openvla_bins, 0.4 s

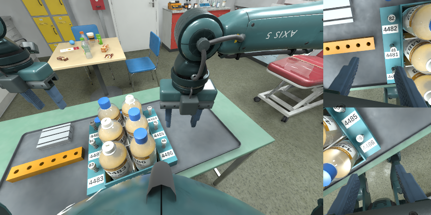R 52 39 337, 0 71 71, 100 0 1, 56. L -327 -9 370, 0 71 71, 100 -1 1, 56. Base. Head 0 45. Camera 530, 0 -71 -71

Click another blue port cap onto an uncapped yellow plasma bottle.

128 128 128 128 128 128 130 128 124 132 128 128 128 129 128 128 128 128 128
